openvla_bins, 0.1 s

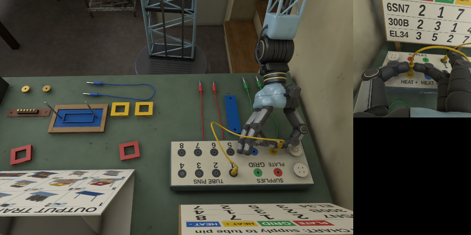R 280 83 604, 1 100 -10, -100 0 -2, 6, tips 0 -18 157, 30 96 176, 0 11 159, -30 94 176. Camera 678, -2 -48 -88

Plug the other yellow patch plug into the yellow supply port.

128 128 130 128 128 128 0 128 128 128 128 128 128 128 128 128 128 128 128
